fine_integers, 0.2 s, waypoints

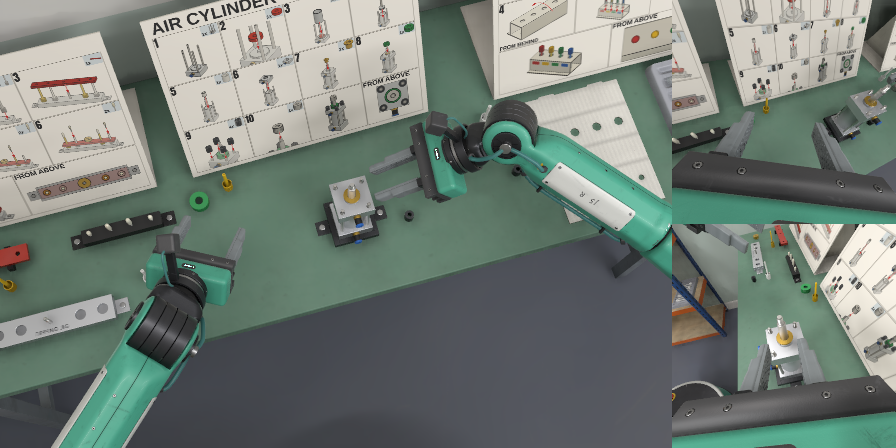R 698 -17 166, 9 83 -55, 99 -10 1, 32. L 685 243 191, 72 -41 -57, -49 -87 0, 70. Camera 291 169 1373, 29 -8 -95, -28 -96 0
69764,-1691,16585,-17205,-15608,-9347,3224,68541,24313,19088,25042,-6633,13138,7041

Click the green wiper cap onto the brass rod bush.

69566,-3732,17989,-17182,-15624,-9323,3224,68531,24303,19088,25053,-6635,13135,7041
